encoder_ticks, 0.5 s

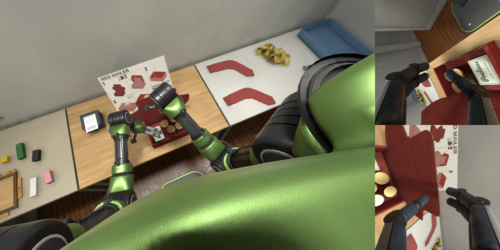R joints -25 0 119 -6 -108 23, 541 -68 352, 80 0 -61, 61 1 80, 34, tips 0 -26 145, 12 25 147, -12 25 147. L joints -13 2 93 11 -89 -115, 420 18 199, -36 -65 -67, 51 46 -73, 32, tips 0 25 146, 12 -24 147, -12 -24 147. Torso joints 843. Base. Camera 87 -23 1024, 35 -15 -92, -39 -92 0
1759,2053,3399,1979,824,2308,34,0,-26,145,12,25,147,-12,25,147,1896,2068,3101,2168,1037,744,32,0,25,146,12,-24,147,-12,-24,147,843,0,0,2048

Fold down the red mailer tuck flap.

1745,2078,3367,1980,827,2324,34,0,-26,145,12,25,147,-12,25,147,2015,2086,3045,2231,960,881,32,0,25,146,12,-24,147,-12,-24,147,843,0,0,2048
